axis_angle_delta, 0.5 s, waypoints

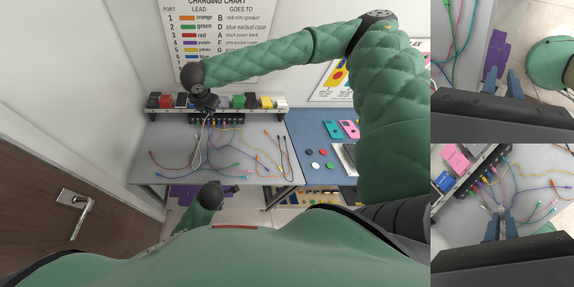R 615 -68 1098, 28 -23 -93, -63 -78 0, 12. L 336 -62 845, 28 -18 -94, -95 10 -30, 21. Base. Head -9 54. Camera 131 -14 1549, 57 -9 -82, -16 -99 0

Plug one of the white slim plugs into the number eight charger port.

right position: 3.9 -8.6 -8.5; rotation: -0.16 -0.29 0.94 13.0; gripper: 0.0
left position: 0.0 0.0 0.0
base: 0.0 0.0 0.0
